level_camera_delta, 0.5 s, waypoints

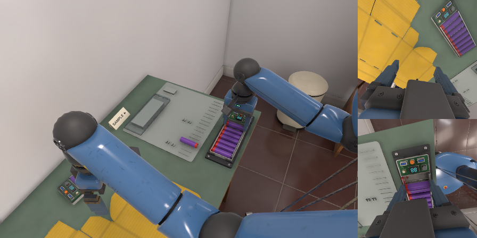R 180 671 589, 0 100 0, 88 0 -48, 63. L -195 569 289, 0 100 0, 2 0 100, 94. Camera 717, -2 74 67, 100 3 0

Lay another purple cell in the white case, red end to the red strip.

R500506500500500500510 L500500500
